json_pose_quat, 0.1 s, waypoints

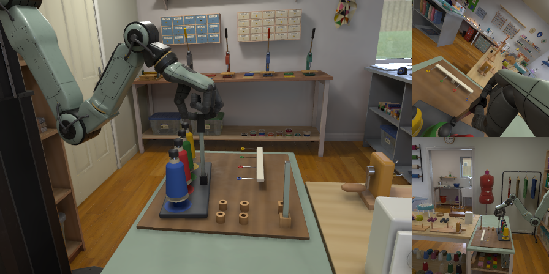R 597 30 1074, 5 1 -100, 99 16 6, 7, tips 22 37 128, 24 72 131, 8 55 76, -14 52 68. Camera 846 -699 1282, -30 90 -31, 95 30 -4
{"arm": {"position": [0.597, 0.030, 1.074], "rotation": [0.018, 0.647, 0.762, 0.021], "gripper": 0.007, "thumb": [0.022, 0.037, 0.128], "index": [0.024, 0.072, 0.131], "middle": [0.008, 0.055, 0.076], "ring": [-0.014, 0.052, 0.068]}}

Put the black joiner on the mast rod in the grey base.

{"arm": {"position": [0.597, 0.030, 1.068], "rotation": [0.018, 0.643, 0.765, 0.021], "gripper": 0.000, "thumb": [0.022, 0.043, 0.127], "index": [0.025, 0.066, 0.128], "middle": [0.008, 0.054, 0.076], "ring": [-0.014, 0.051, 0.068]}}
